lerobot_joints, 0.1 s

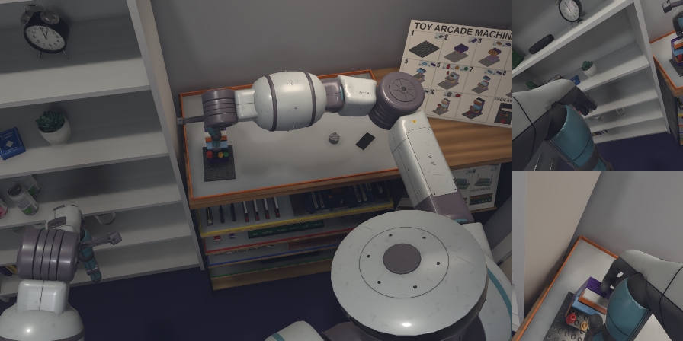R joints 138 20 -89 93 68 -98 95, 807 52 123, -7 4 -100, 91 -42 -8, 27, tips 24 25 134, 25 90 133, 9 54 93. L joints 53 92 21 120 92 -89 31, 558 472 276, 0 0 -100, -100 0 0, 119, tips 21 14 152, 30 -130 154, 6 -130 154. Torso joints 266. Camera 28 340 1183, 49 -26 -83, -47 -88 0
{"right_j1.pos": 137.9, "right_j2.pos": 19.7, "right_j3.pos": -89.0, "right_j4.pos": 93.1, "right_j5.pos": 68.4, "right_j6.pos": -97.8, "right_j7.pos": 95.2, "right_grip.pos": 22, "right_thumb_x.pos": 24.2, "right_thumb_y.pos": 24.9, "right_thumb_z.pos": 133.6, "right_index_x.pos": 25.1, "right_index_y.pos": 89.7, "right_index_z.pos": 132.7, "right_middle_x.pos": 8.7, "right_middle_y.pos": 54.4, "right_middle_z.pos": 92.8, "left_j1.pos": 53.2, "left_j2.pos": 91.9, "left_j3.pos": 21.0, "left_j4.pos": 120.2, "left_j5.pos": 91.7, "left_j6.pos": -89.5, "left_j7.pos": 30.8, "left_grip.pos": 100, "left_thumb_x.pos": 21.4, "left_thumb_y.pos": 13.5, "left_thumb_z.pos": 151.9, "left_index_x.pos": 29.9, "left_index_y.pos": -129.6, "left_index_z.pos": 153.6, "left_middle_x.pos": 5.7, "left_middle_y.pos": -130.1, "left_middle_z.pos": 154.5, "t1.pos": 265.7}

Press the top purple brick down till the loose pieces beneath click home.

{"right_j1.pos": 136.6, "right_j2.pos": 19.6, "right_j3.pos": -89.2, "right_j4.pos": 92.3, "right_j5.pos": 69.4, "right_j6.pos": -97.2, "right_j7.pos": 94.6, "right_grip.pos": 27, "right_thumb_x.pos": 24.3, "right_thumb_y.pos": 24.8, "right_thumb_z.pos": 133.7, "right_index_x.pos": 23.1, "right_index_y.pos": 100.7, "right_index_z.pos": 140.9, "right_middle_x.pos": 8.7, "right_middle_y.pos": 54.5, "right_middle_z.pos": 92.0, "left_j1.pos": 52.8, "left_j2.pos": 92.6, "left_j3.pos": 20.7, "left_j4.pos": 119.8, "left_j5.pos": 92.0, "left_j6.pos": -88.5, "left_j7.pos": 30.7, "left_grip.pos": 100, "left_thumb_x.pos": 21.4, "left_thumb_y.pos": 13.5, "left_thumb_z.pos": 151.9, "left_index_x.pos": 29.9, "left_index_y.pos": -129.6, "left_index_z.pos": 153.6, "left_middle_x.pos": 5.7, "left_middle_y.pos": -130.1, "left_middle_z.pos": 154.5, "t1.pos": 265.0}
